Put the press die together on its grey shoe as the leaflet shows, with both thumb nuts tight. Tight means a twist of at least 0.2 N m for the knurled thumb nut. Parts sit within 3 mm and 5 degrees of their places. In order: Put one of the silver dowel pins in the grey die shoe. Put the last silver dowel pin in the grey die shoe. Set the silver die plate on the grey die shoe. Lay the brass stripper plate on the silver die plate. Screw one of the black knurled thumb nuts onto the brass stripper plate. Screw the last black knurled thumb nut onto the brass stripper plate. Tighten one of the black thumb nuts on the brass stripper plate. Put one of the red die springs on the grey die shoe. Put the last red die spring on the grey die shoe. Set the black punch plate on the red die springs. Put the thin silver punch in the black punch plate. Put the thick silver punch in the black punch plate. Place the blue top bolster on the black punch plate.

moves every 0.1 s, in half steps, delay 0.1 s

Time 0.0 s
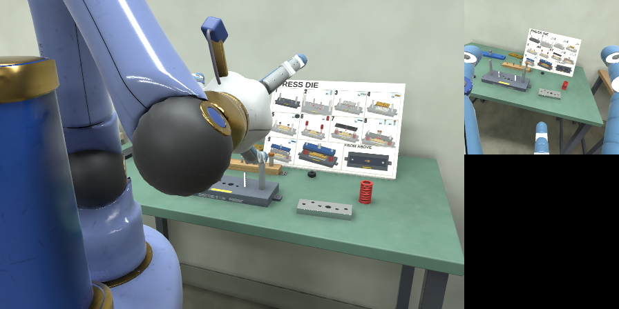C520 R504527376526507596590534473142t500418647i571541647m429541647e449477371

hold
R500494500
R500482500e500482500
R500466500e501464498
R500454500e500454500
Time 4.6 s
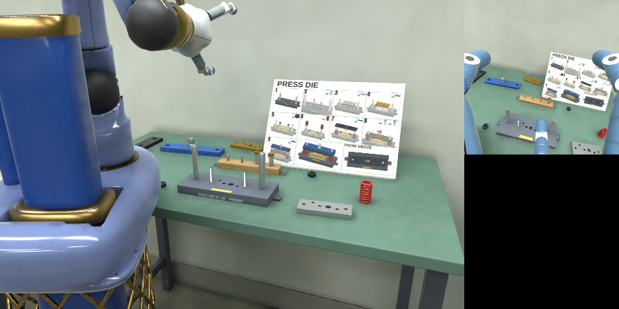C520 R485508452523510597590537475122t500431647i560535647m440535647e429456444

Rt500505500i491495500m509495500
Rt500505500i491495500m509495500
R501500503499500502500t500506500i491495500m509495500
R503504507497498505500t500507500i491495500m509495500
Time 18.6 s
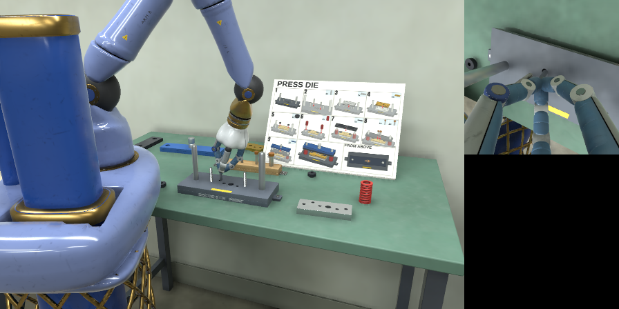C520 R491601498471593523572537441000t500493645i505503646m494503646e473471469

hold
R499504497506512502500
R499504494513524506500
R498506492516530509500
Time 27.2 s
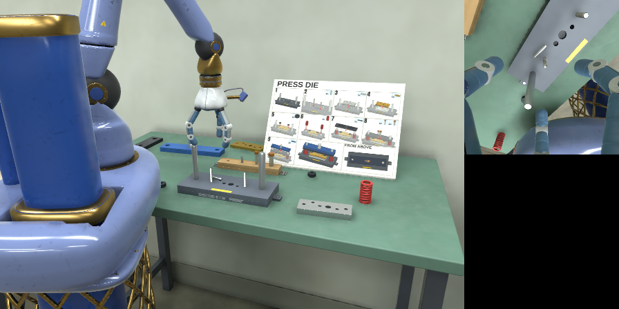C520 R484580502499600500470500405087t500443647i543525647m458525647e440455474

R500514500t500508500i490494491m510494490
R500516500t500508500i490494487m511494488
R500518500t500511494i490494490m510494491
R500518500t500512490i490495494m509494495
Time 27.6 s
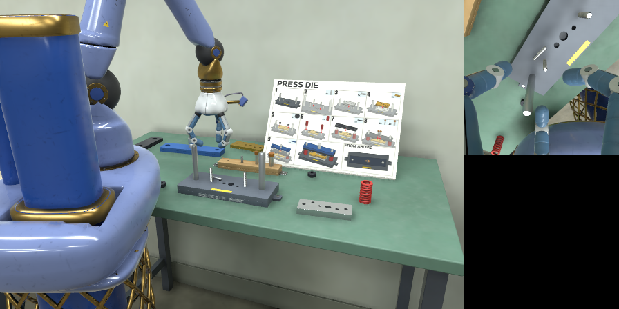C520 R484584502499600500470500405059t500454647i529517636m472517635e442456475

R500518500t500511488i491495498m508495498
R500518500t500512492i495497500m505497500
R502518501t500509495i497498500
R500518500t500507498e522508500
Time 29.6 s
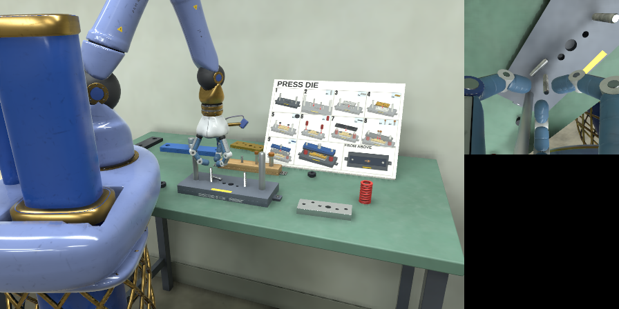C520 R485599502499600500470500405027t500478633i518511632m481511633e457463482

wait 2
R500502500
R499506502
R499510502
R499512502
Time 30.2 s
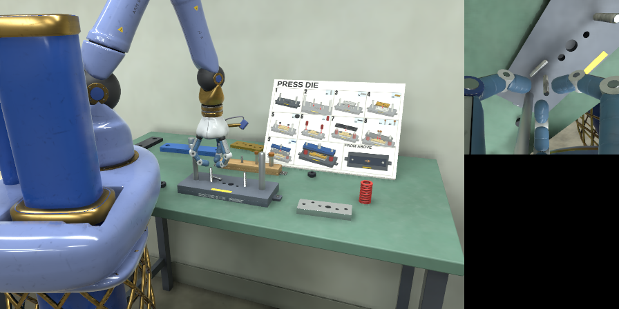C520 R485600502499600500470500405027t500478633i518511632m481511633e457463482

R500512500
R500510500
R500510500
R500512500
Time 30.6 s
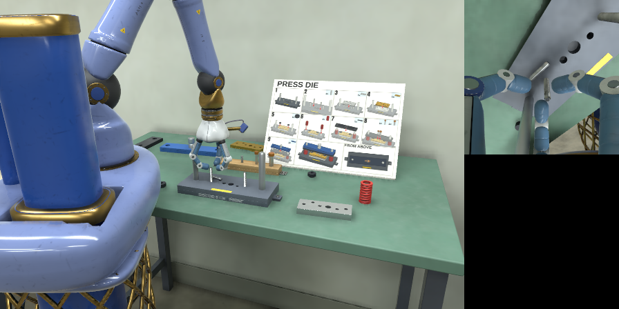C520 R484603502499600500470500405027t500478633i518511632m481511633e460465484

R500512500
R500510500
R500510500
R500512500
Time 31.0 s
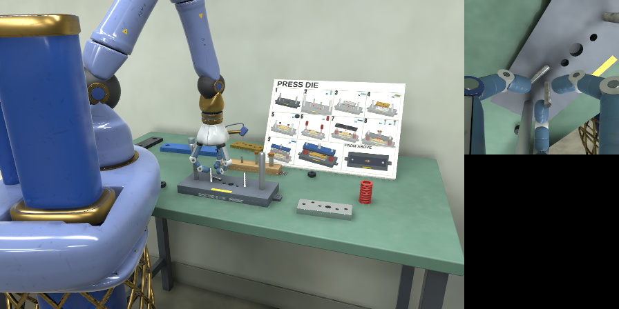C520 R484605502499600500470500405027t500478633i518511632m481511633e461466485

R500512500
R500510500
R500510500
R500512500
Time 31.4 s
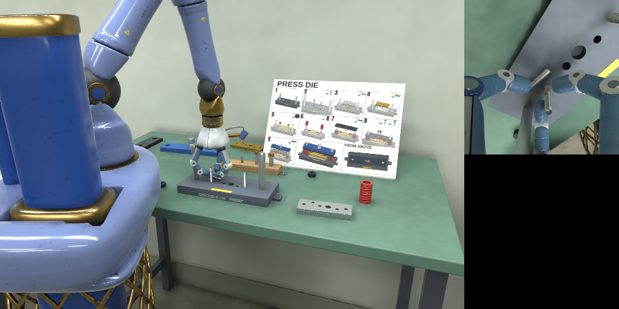C520 R485608502499600500470500405027t500478633i518511632m481511633e464468487

R500512500
R500510500
R500510500
R500512500
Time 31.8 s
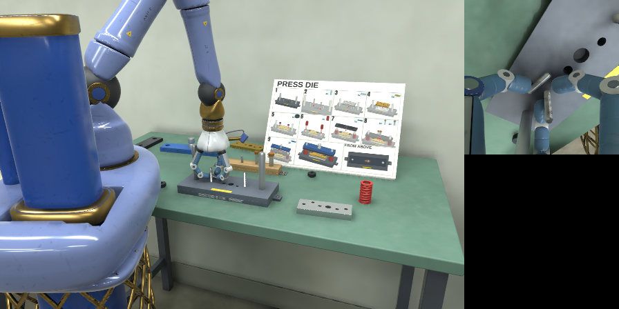C520 R485610502499600500470500405027t500478633i518511632m481511633e465469488

R500512500
R500510500
R500500500
hold
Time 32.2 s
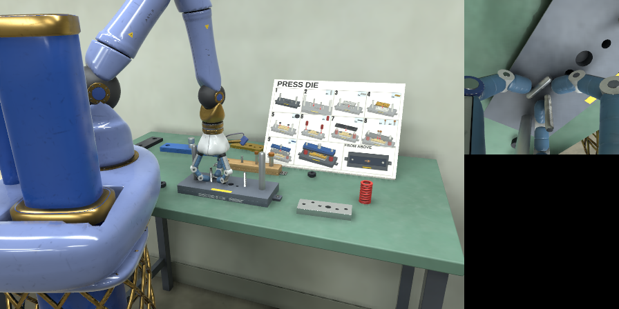C520 R485612502499600500470500405026t500478632i518511632m482511632e467471489

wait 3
Rt500499501i501501501
Rt500501501i500500501
Rt500505500i496498500m504498500
hold
Rt500504500i496497500m504498500
Rt500504500i496498500m499500500
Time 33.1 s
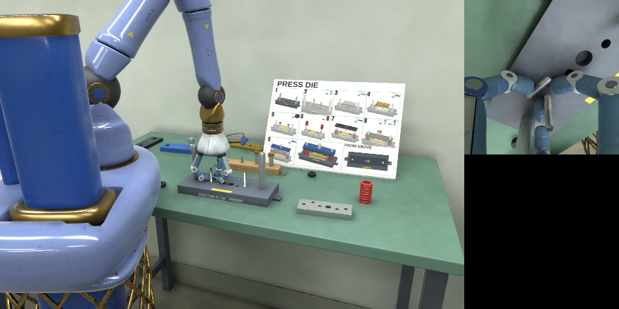C520 R485612502499600500470500405021t500482632i516509632m484509633e467471489

Ri496498500m499500500
Rt500504500i496498500
Rt500504500i496497500
Rt500504500i496497500
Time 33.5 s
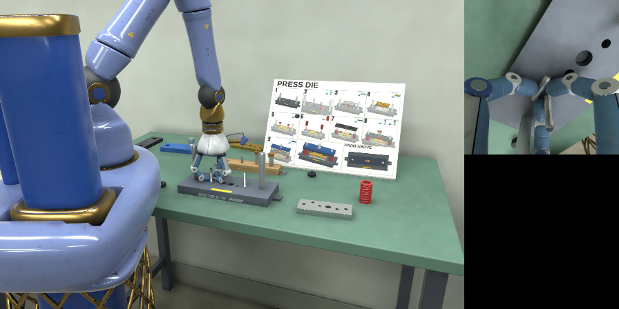C520 R485612502499600500470500405014t500487632i511507632m483509633e467471489

Rt500500499i499499499m503499499
Rt500501498i497498497m506497497
Rt500502497i496497496m507497496
Rt500503498m505497497
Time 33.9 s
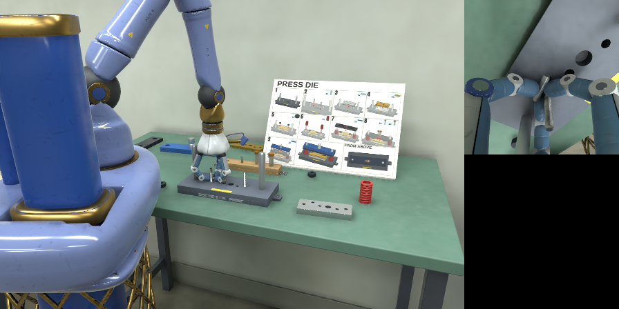C520 R484612502499600500470500405011t500488632i509506632m485508632e467471489

Ri497497498
Rm504498498
Rt500502499i499498499m503499499
R500502500
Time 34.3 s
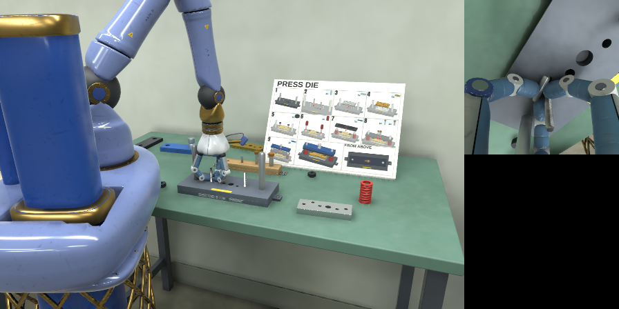C520 R484612502499600500470500405010t500488632i508506631m485508632e467471489

hold
Ri499497499
Rt500503499m504498498
Ri498497498
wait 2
Ri498496498
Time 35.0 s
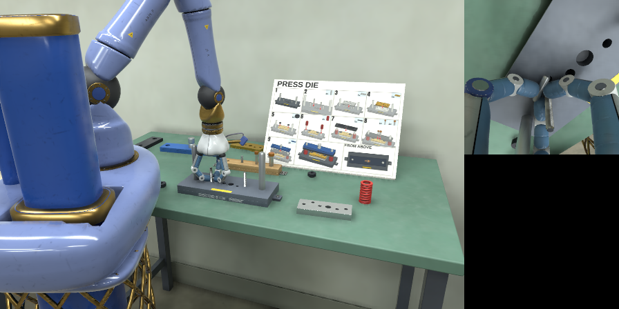C520 R484612502499600500470500405010t500488632i508506631m485508632e467471489

hold
R501500498
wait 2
R502496501
R502492501
R500488500502500501500
R500486500
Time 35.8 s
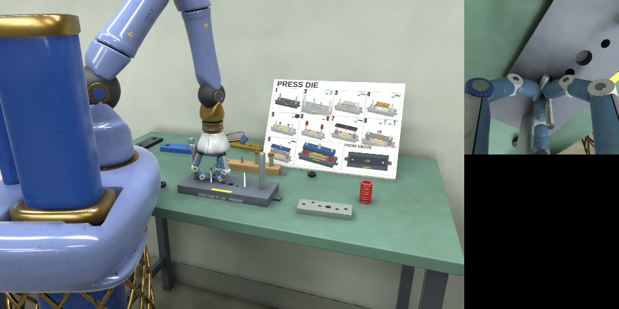C520 R485611502499600500470500405010t500488632i509506632m485508632e466470488

R500482500
R500480500
R500480500
R500480500
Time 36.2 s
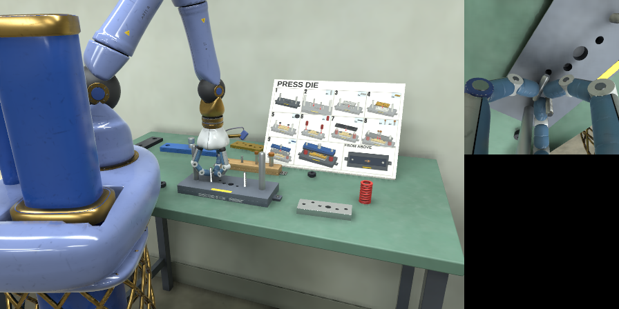C520 R484607502499600501470500405010t500488632i509506632m485508632e464468486

R500478500
R500476500
R500476500
R500476500
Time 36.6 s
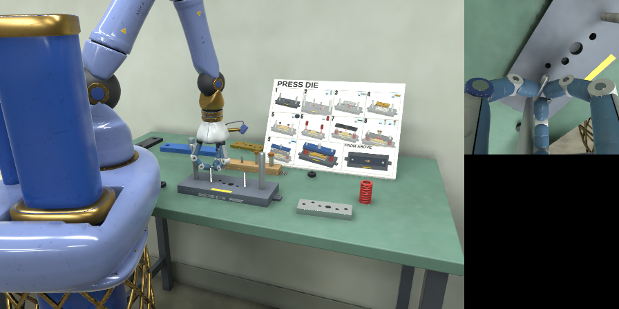C520 R484603502499600501470500405010t500488632i509506632m486508632e460465484

R500478500t500504498i499496498m503497498
R500480500
R500484500
R500486500
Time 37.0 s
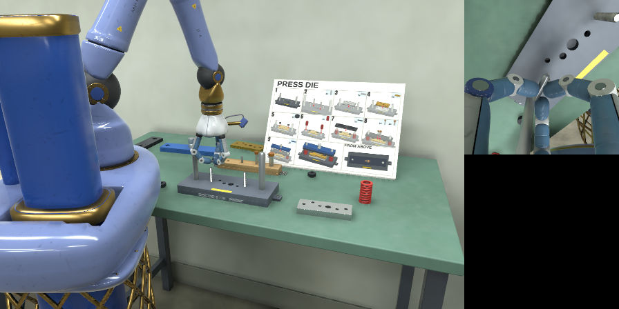C520 R484598502499600501470500405009t500488632i509506632m487508632e455462481

hold
hold
hold
R510488492
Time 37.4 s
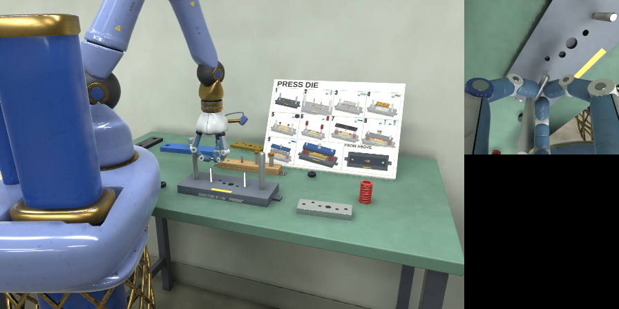C520 R484597502499600501470500405009t500488632i509506632m487508632e454461481

R523480482
R539492464m501496499
R553510454
R553524454498500499500
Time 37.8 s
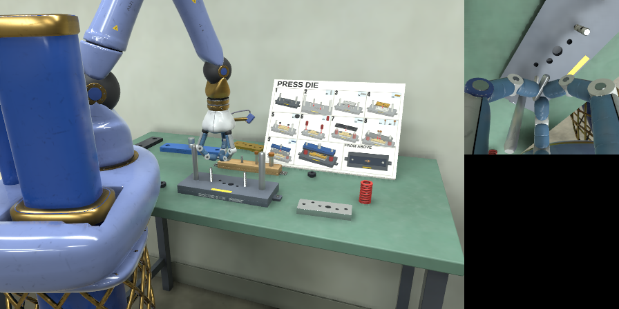C520 R490595497499600501470500405009t500488632i509506632m487508632e455461478

R543530462
R526532477
R512528489e531518497
R504518498
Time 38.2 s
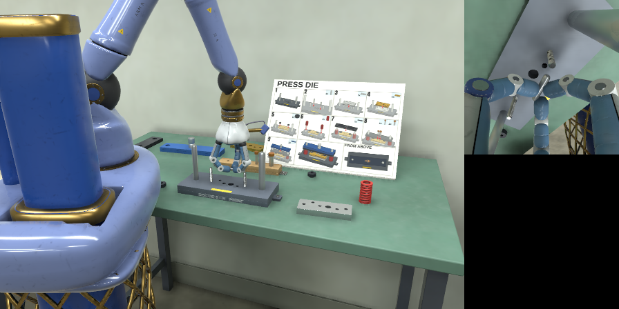C520 R499602490499600500470500405009t500488632i509506632m487507632e465466476

hold
hold
hold
R503498499
R506498499
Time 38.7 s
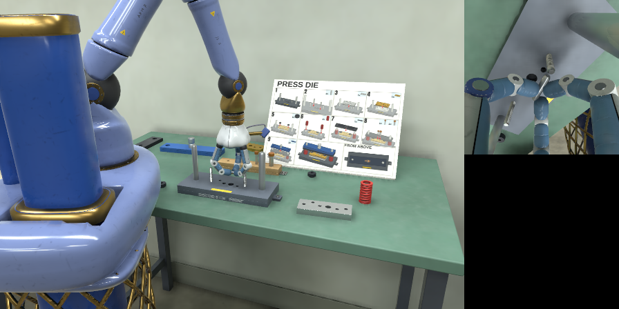C520 R499603490499600500470500405009t500488632i509506632m487507632e466467476

R508498498
R508500498
R508500498
R509500497
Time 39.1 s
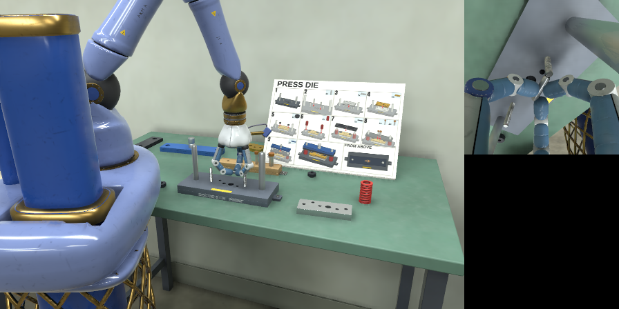C520 R500603490499600500470500405009t500488632i508506632m486507632e467467476

hold
R506498499
Rt500503498i497497497m504498497
hold
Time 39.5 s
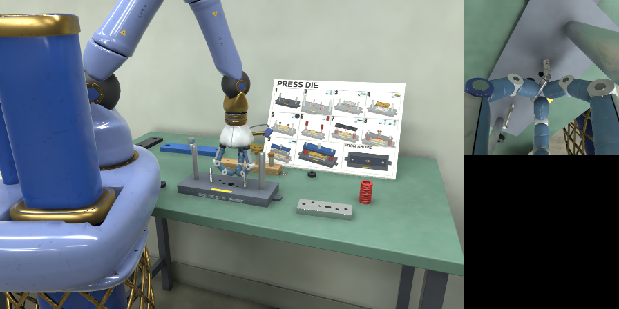C520 R501603490499600500470500405009t500488632i508506632m486507632e467467476

hold
R501492498500498500500
R499484497
R505482496
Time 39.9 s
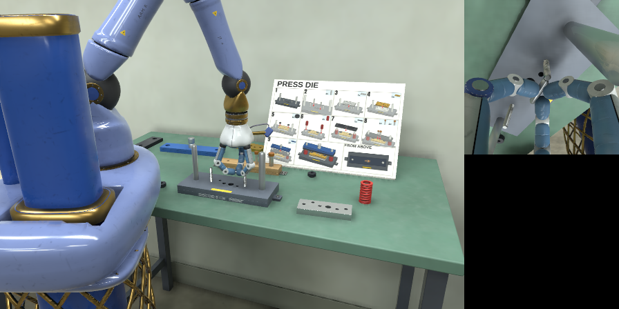C520 R501602490499600500470500404007t500488631i507507631m489508631e466467476

R511488495t500502499i499497498m500499499
Rm499499500
R503498499
hold
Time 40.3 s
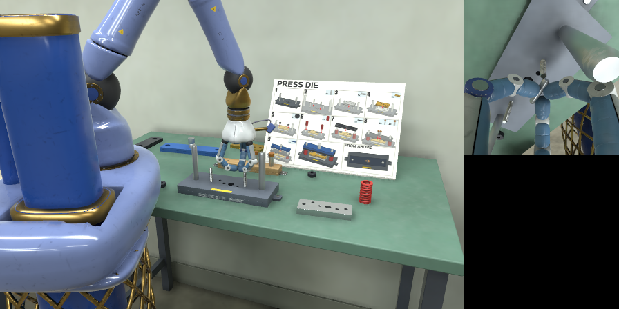C520 R502599489499600500471500404007t500488631i507507631m489508631e465466474

hold
hold
R499502502
R498504503500502500500
R498506503
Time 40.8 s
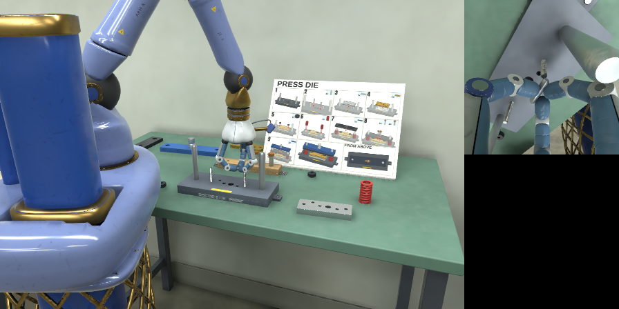C520 R502600489499600500471500404008t500488631i508507632m489508631e465466475

R499506502
R498508499
R500508500
R500508500
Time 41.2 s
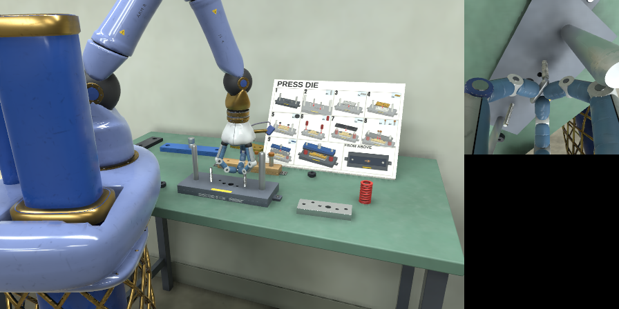C520 R502601489499600500470500405008t500488631i507507631m488508631e466467475

R500508500
R500508500
R501508498t500503499m501498498
R501508498m501499499
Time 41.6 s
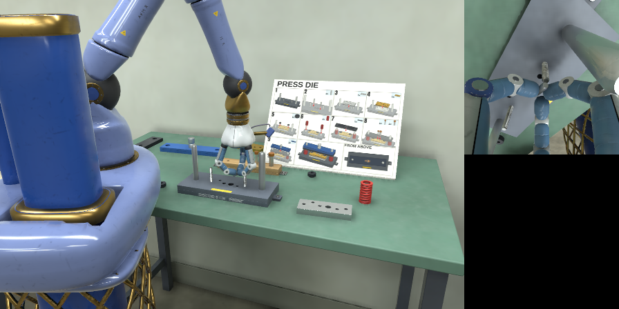C520 R502603489499600500470500405007t500488631i507507631m488507630e468468476

R501508498t500503499i498496499m502499499
R503508499
R504508498
R504506498
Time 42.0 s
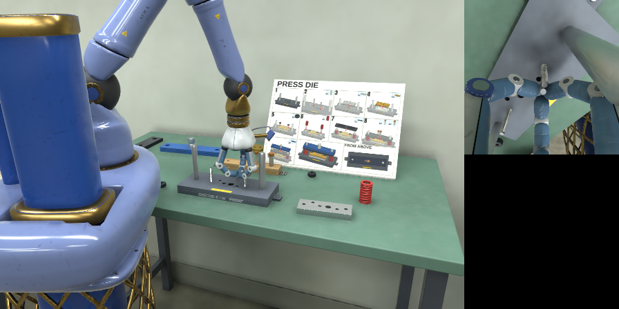C520 R502604489499600500470500405006t500488632i507507632m490506629e469469476

R502506497
R501504498
Rt500502499i499496498m498501501
Ri500497499m498502502
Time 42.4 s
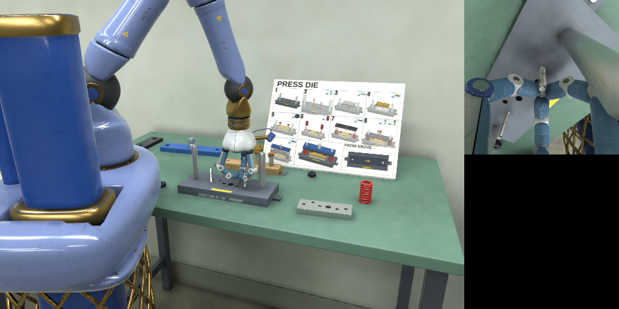C520 R503606489499600500470500405006t500488632i507507632m490506629e470469476

Rt500501499i500497498
R500498500i499497498m499501501
R496492499
R492482502501500503500
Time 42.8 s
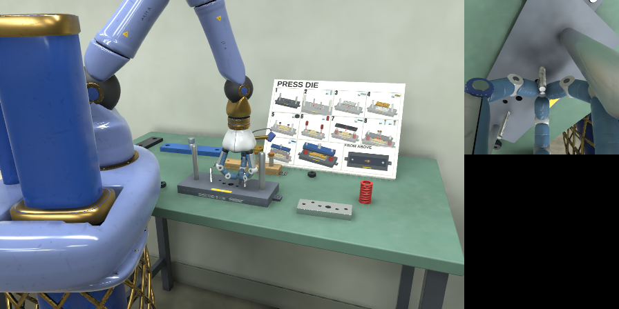C520 R502605489499600500470500405008t500488632i508507632m488507631e469469476

R491466503
R489456505500498500500
R488458506500494500500
R489468509500488500500
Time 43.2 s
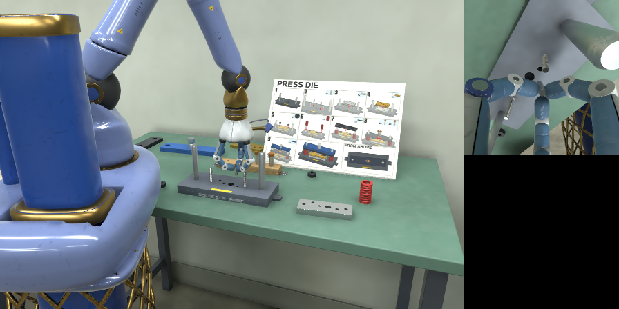C520 R500598489499600500471500404008t500488632i508507632m488507631e464465475

R489482512500478500500t500502499i498497498m500499499
R488492514500468500500m501499499e492496490
R488498514502464501500
R488500514502462501500t500503499i497497498
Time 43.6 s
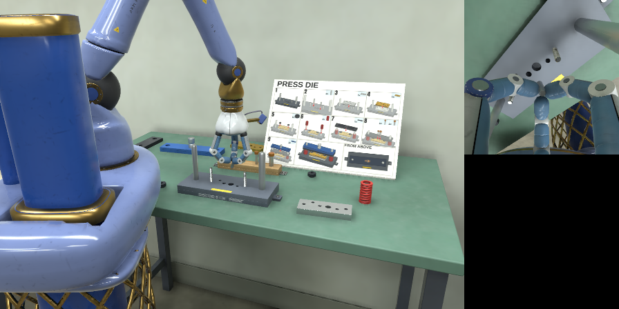C520 R497594492499600500492500400008t500488632i508507632m489507630e459463473

R485500514502462501500i496496497m501499500
R485500514500462500500m502499499
R485500514500464500500t500503498i496495496
R487500515500464500500t500504498i496495496m502499499
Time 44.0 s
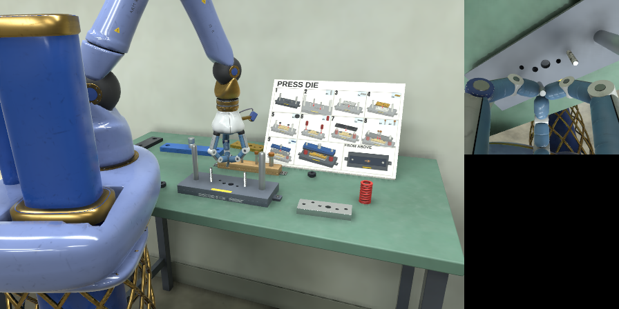C520 R495594495499600500517500401006t500488632i507507632m490506630e459462473

R487500515502464501500
R487500515502462501500
R488500514500462500500
R488500514500464500500
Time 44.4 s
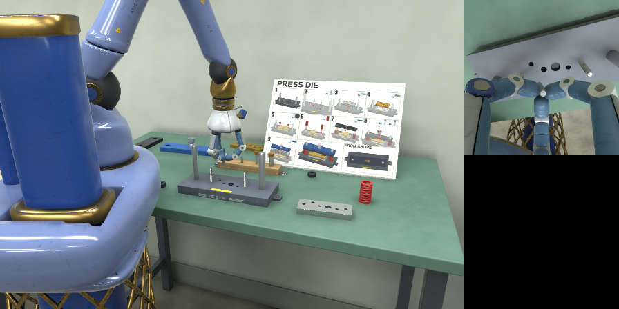C520 R492595498498600500543501410005t500489632i507508632m491505629e459462473

R486502513500466500500
R489510509502470501500
R493530507502482501500
R498548503
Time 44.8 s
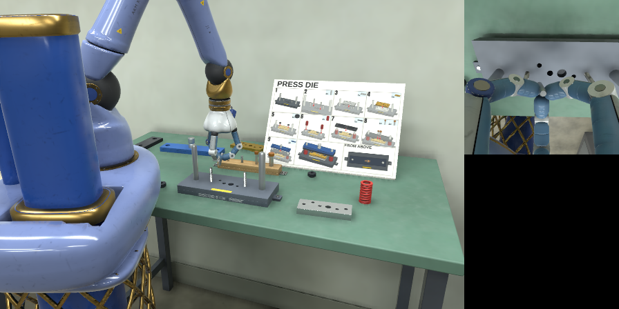C520 R490596500498600500563501422005t500489632i507508632m491505629e459463474

R501546503
R500534500e527520514
R498518499e513510506
Re503502502
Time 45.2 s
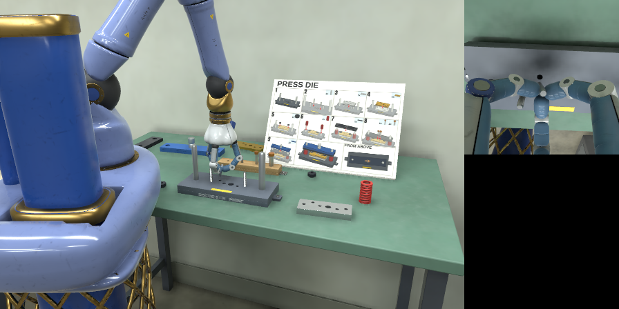C520 R489605501498600500563502423005t500489632i507508632m491505629e467468478

hold
hold
R501502498509500487500
R498506499519500476500
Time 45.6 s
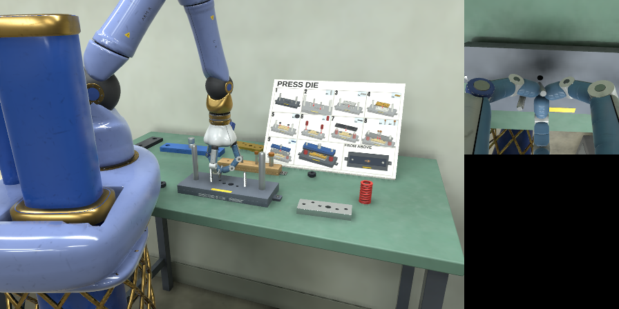C520 R489605501499600501563501423005t500489632i507508632m491505629e467468478

R496506499523500474500
R498506499520500478500
R498502499512500486500
hold
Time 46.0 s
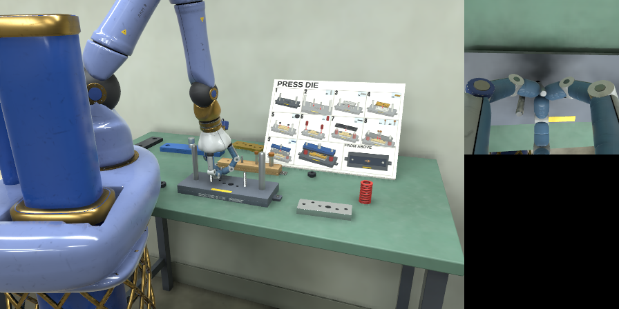C520 R489607501516597516564502423005t500489632i507508632m491505629e463466481

hold
hold
R500502500
R500504500
R500506500
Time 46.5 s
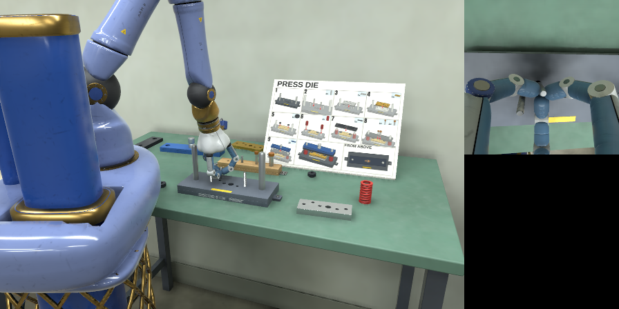C520 R489607501516597516564502423005t500489632i507508632m491505629e464467482

R500508500
R498508499
R497508498
R497506498
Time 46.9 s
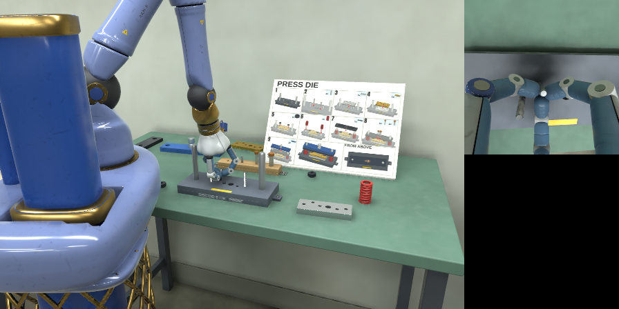C520 R489608501516597516564502423005t500489632i507508631m491505629e465468483

R499506497i496493496
R499506497
hold
hold
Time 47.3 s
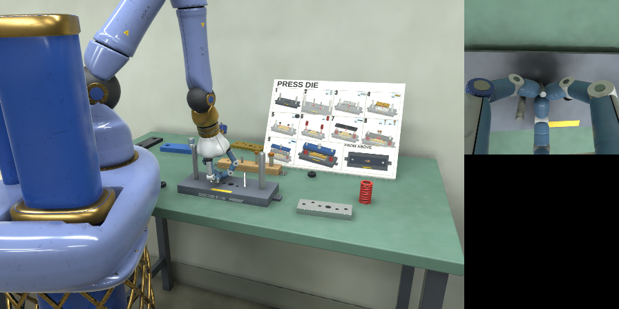C520 R489610500516597516564502423005t500489632i507507632m491505629e466469484

hold
Rt500502499i498497498
Rt500500499i499500500
Rt500499500i501500500m499501500
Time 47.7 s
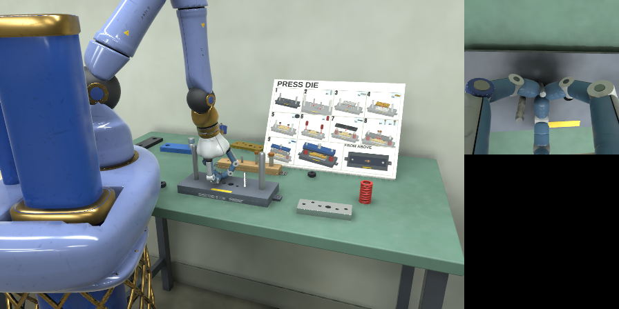C520 R489610500516597516564502423005t500488632i507508632m491505629e466469484

Rt500498500i502501500m498501500
Rt500498500i503501500m497502500
Rt500497500i503501500m497502500
Rt500494500i507503500m494503502
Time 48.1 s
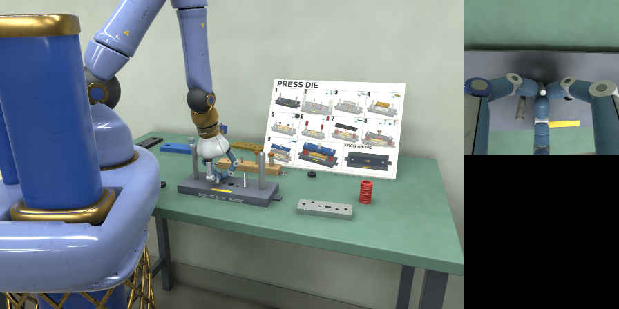C520 R489610500516597516564502423009t500486633i508509632m490506629e466469484

Ri507502500
Ri506501500m496502502
Rm498501502
hold
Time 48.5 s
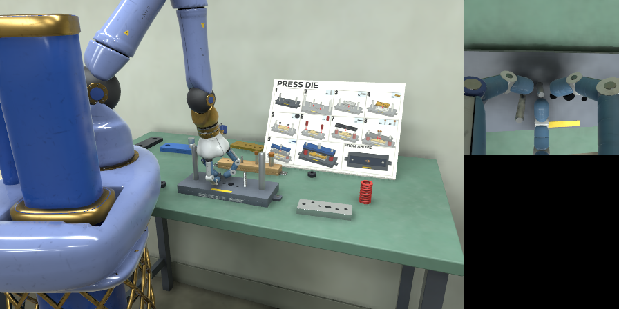C520 R489610500516597516564502423022t500481633i516511632m484509631e466469484

Rm499501501
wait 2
R502478501
R503452507500498500500
R509432526498490499500
